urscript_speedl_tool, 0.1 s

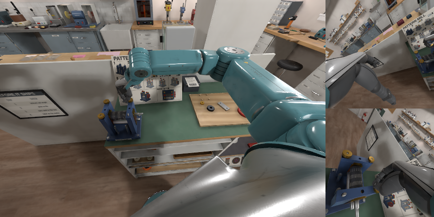R -163 348 374, -1 100 0, -80 -1 60, 0, tips 26 45 119, 23 58 124, 5 62 125. L -376 64 112, 0 100 0, 50 0 -87, 96, tips 15 12 123, 21 -106 124, 4 -106 125. Base. Head -30 48. Camera 1387, 0 74 67, 100 0 0

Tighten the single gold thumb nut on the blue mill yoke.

speedl(in_tool([0.000, 0.000, 0.000, 0.00, 0.00, 0.00]), a=5) # right
rq_move(194) # right
set_thumb([-0.002, -0.023, 0.003]) # right
set_index([0.000, 0.000, 0.000]) # right
set_middle([0.000, 0.018, 0.003]) # right
speedl(in_tool([0.000, 0.000, 0.000, 0.00, 0.00, 0.00]), a=5) # left
rq_move(0) # left
set_thumb([0.000, 0.000, 0.000]) # left
set_index([0.000, 0.000, 0.000]) # left
set_middle([0.000, 0.000, 0.000]) # left
set_base([0.000, 0.000, 0.00])
set_head([0.00, 0.00])
